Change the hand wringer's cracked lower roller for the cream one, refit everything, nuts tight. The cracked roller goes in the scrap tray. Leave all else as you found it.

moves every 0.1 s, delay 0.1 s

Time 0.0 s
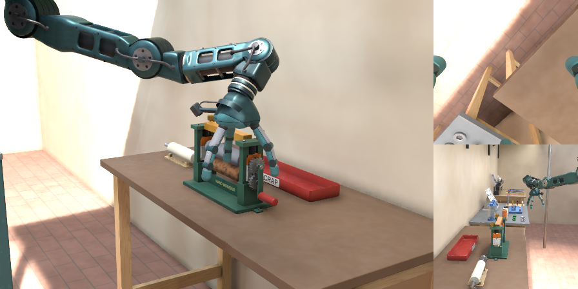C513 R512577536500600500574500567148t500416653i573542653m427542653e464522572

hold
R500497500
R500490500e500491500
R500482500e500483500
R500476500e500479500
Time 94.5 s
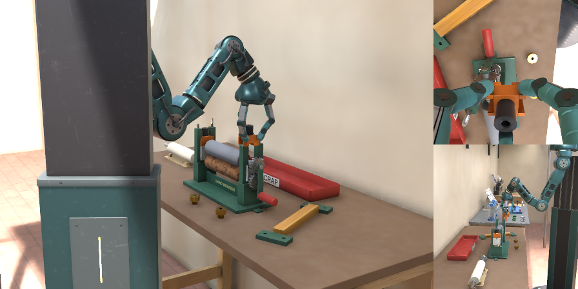C513 R525581622497600506400497508040t500474654i523513653m471517656e469563591

R495550480500506500500
R496551482500506500500
R496551483500506500500
R495551484500507499500
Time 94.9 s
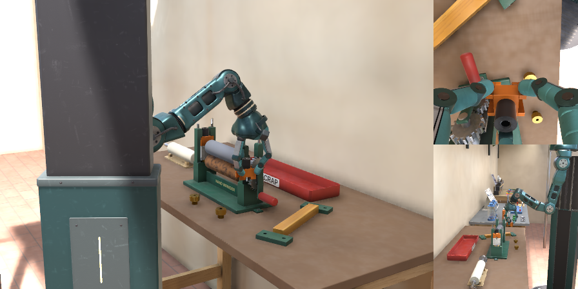C513 R523603613497600507402496517040t500474654i523513653m471517656e457569580

R495550485500508499500
R496546488500509499500
R497540491500509499500
R498529495500506499500
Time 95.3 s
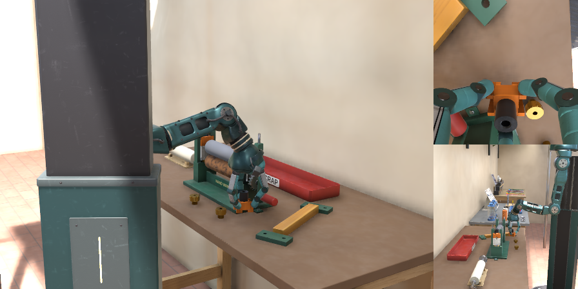C513 R521624607499600507404497529040t500474654i523513653m471517656e449570575

R499518498
R500508500
hold
hold
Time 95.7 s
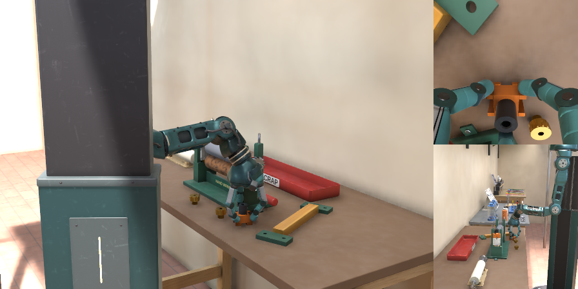C513 R521631606500600507405497532040t500475654i523513653m471517656e448570574

Rt500500497i499499499m494504500
Rt500500495i498499498m491505500
Rt500498495m489507500
Rt500500498m493504500
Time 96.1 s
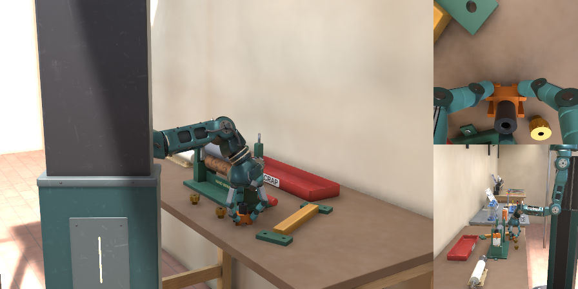C513 R521631606500600507405497532043t500475651i521512652m466520656e448570574

Rt500500501i501500500m501499500
Rt500501503i501501501m505497500
Rm506496500
Rm503498499
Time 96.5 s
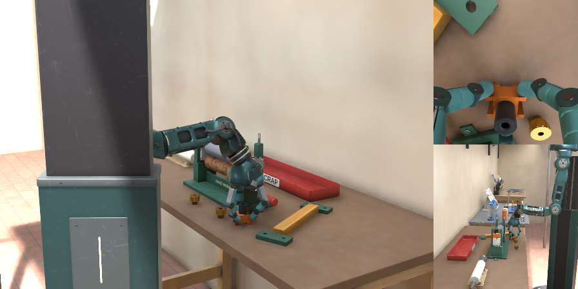C513 R521631606500600507405497532045t500474651i522512652m464521656e448570574

Rm501500498
Rm499501497
hold
hold
R500500499
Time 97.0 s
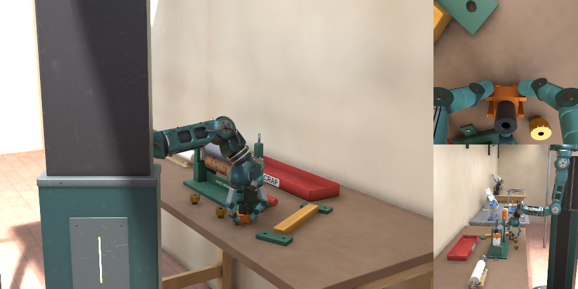C513 R521631606500600507405498532044t500475652i522513652m466520653e448570574

R501497498
R501486498
R500475499
R498471501
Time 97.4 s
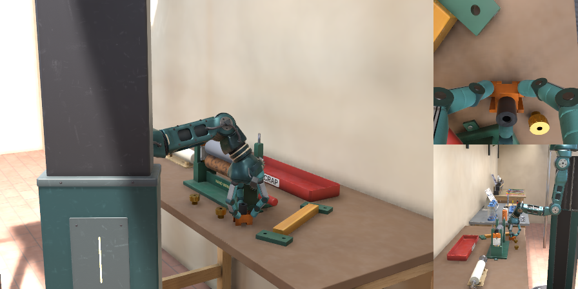C513 R521627606500600507405498532044t500475652i522513652m465520653e448570574

R496470505
R490470515
R483471525
R477472533
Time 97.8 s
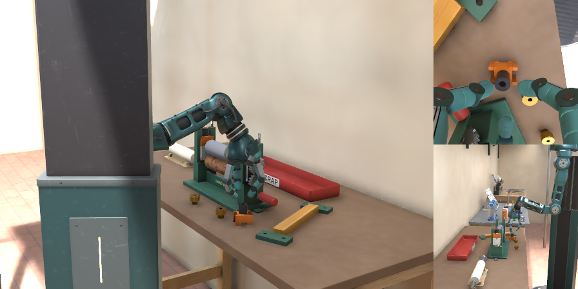C513 R518614610500600507405498532044t500475652i522513652m465520653e448570575

R475472537500499501500
R476473539
R477473540501499500500
R480474541501499500500
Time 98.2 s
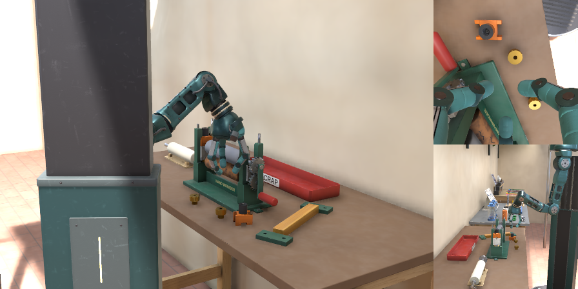C513 R508601626500600507405498531044t500475652i522513652m465520653e451569580

R484474543501498501500
R489475545500497501500
R494476547500495500500
R498480549500493500500
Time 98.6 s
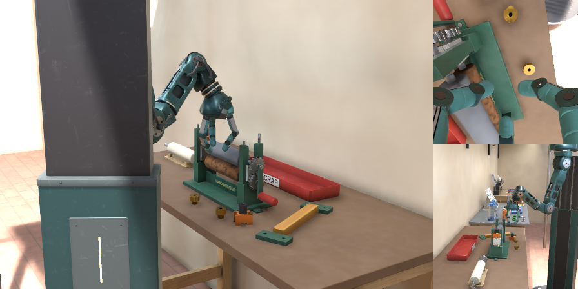C513 R501590645500600508404498528044t500475652i522513652m465520653e455566594

R499484550500492501500
R497487551500492501500
R494490552500492500500
R491493552500491500500
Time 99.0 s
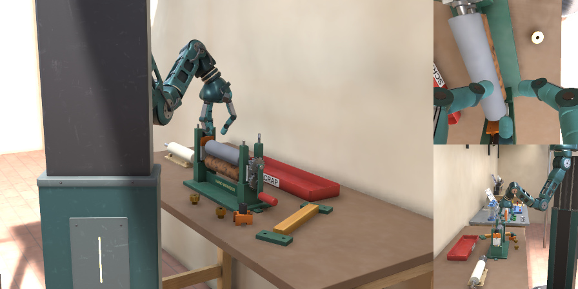C513 R500584667499600507401498517044t500475652i522513652m465520653e460558611

R490495551500491501500
R489498549501492501500
R490502545501492500500
R493509531501493500500
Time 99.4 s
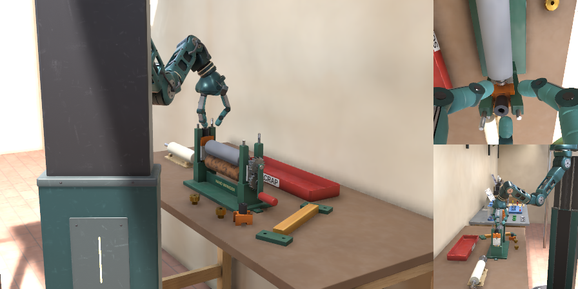C513 R496582689497600506400497504044t500475652i522513652m465520653e460547626

R496516516501496500500
R499524505501498500500
R500529500
R500525499
